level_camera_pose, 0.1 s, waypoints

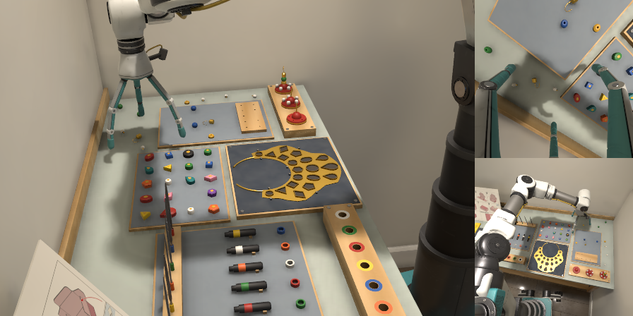R -249 609 1132, 1 100 0, 24 0 -97, 175, tips 0 -96 199, 84 48 200, -84 48 200. Base. Camera 658, -2 53 85, 100 4 0
R438652533501600500524500403175t500500500i500500500m500500500 B500500500

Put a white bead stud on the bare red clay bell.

R437655532500600500524500403175
